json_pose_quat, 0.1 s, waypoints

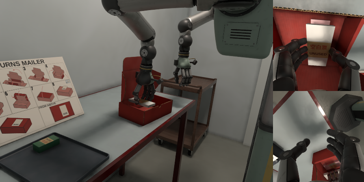R 349 -281 139, -1 -1 -100, -85 53 0, 43, tips 0 -31 145, 23 29 147, 0 29 147, -23 29 147. L 439 10 86, 6 -1 -100, 16 99 0, 53, tips 0 36 145, 23 -35 146, 0 -35 147, -23 -35 147. Base. Camera -17 865 407, 48 -83 -28, -86 -51 6
{"right": {"position": [0.349, -0.281, 0.139], "rotation": [0.005, 0.483, -0.876, 0.001], "gripper": 0.043, "thumb": [0.000, -0.031, 0.145], "index": [0.023, 0.029, 0.147], "middle": [0.000, 0.029, 0.147], "ring": [-0.023, 0.029, 0.147]}, "left": {"position": [0.439, 0.010, 0.086], "rotation": [0.032, 0.080, 0.996, -0.004], "gripper": 0.053, "thumb": [0.000, 0.036, 0.145], "index": [0.023, -0.035, 0.146], "middle": [0.000, -0.035, 0.147], "ring": [-0.023, -0.035, 0.147]}, "base": [0.000, 0.000, 0.000]}

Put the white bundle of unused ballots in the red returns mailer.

{"right": {"position": [0.349, -0.281, 0.140], "rotation": [0.006, 0.479, -0.878, 0.001], "gripper": 0.044, "index": [0.023, 0.030, 0.147], "middle": [0.000, 0.030, 0.147], "ring": [-0.023, 0.030, 0.147]}, "left": {"position": [0.439, 0.009, 0.056], "rotation": [0.032, 0.077, 0.997, -0.008], "gripper": 0.038, "thumb": [0.000, 0.020, 0.142], "index": [0.023, -0.027, 0.145], "middle": [0.000, -0.025, 0.144], "ring": [-0.023, -0.025, 0.145]}, "base": [0.000, 0.000, 0.001]}
